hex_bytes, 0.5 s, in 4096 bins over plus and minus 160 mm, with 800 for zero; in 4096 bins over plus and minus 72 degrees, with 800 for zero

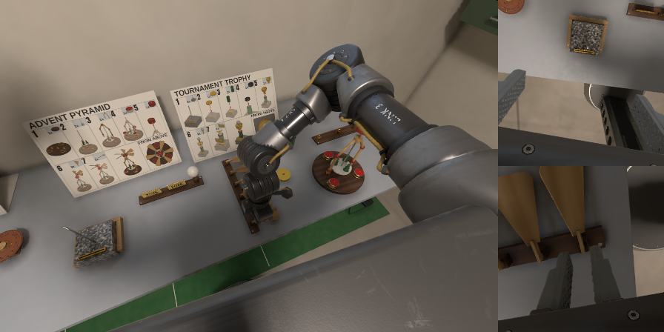R 22 655 267, -3 100 -2, 38 0 -92, 20. L -528 242 204, 0 100 0, 96 0 30, 110. Base. Head -17 54. Camera 1491, 0 81 58, 100 0 0

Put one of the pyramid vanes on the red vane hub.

80A8029758027F680AD95800800800800800800000800800800800800
